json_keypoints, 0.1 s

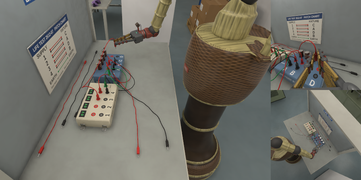R 577 -363 171, 96 24 -16, 25 -97 5, 11. Base. Camera 550 733 730, -7 -73 -68, -100 9 0
{"arm": {"points": [462.5, -392.6, 189.9, 573.5, -348.6, 170.4, 581.3, -378.1, 172.0]}, "base": [0.0, 0.0, 0.000]}

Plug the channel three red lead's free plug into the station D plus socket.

{"arm": {"points": [474.1, -390.6, 158.6, 589.5, -357.7, 147.9, 593.4, -377.5, 148.1]}}
